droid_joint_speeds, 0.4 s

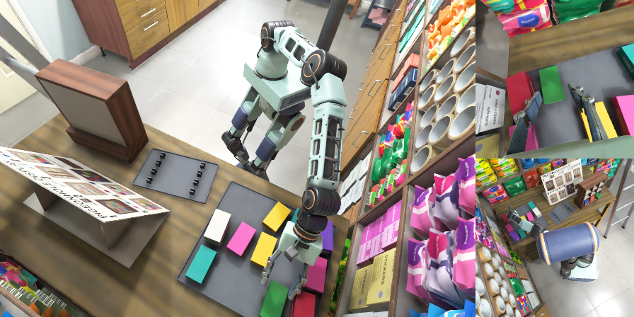R joints -73 70 -26 51 9 31 31, 473 684 909, 48 32 -82, 55 -83 -1, 67. Torso joints 397. Base. Camera 669 684 1656, -35 -46 -82, -85 52 7

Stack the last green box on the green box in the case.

[0.00, 0.10, -0.02, -0.19, 0.00, 0.10, 0.06, 0.51, 0.000, 0.000, 0.000, 0.000]
